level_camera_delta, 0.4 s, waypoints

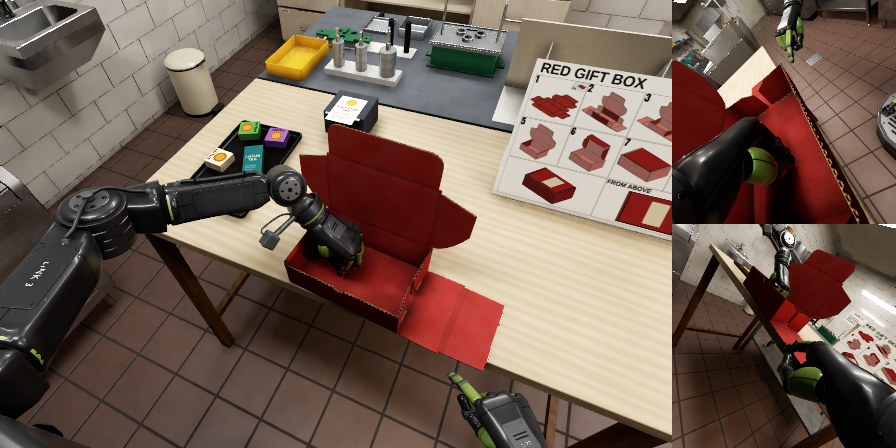R 191 717 174, -11 91 40, -27 -42 87, 0, tips 33 78 94, 29 110 121, 5 40 64, -10 37 59, -22 37 54. L -27 683 442, 0 100 2, -92 -1 40, 0, tips 13 -44 123, 22 -47 125, 4 -47 123, -13 -51 122, -27 -53 109. Base. Camera 1549, -4 77 64, 100 5 0

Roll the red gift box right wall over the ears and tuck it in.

R512521525511509504500t500500500i500500500m500500500r500501501l500500500 L499510497500501501500t505472485i497515493m501504498r500500500l500499500 B500500500
